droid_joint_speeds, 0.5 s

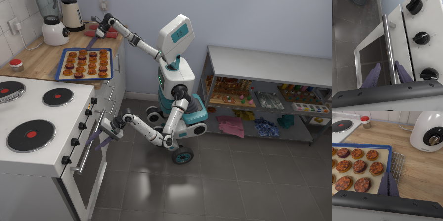R joints 111 34 -62 69 74 -96 35, 642 -246 951, 64 11 -76, 0 -99 -14, 3. L joints 46 49 -2 97 42 -91 86, 609 487 752, 74 12 -67, 68 -17 72, 54. Torso joints 14. Base. Camera 463 1229 1669, -23 -71 -67, -97 21 10

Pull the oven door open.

[0.00, -0.01, 0.00, -0.01, 0.00, 0.00, 0.00, 1.00, -0.98, 0.11, 0.97, 0.58, 0.29, -0.07, -0.06, 0.61, 0.000, 0.000, 0.000, 0.000]
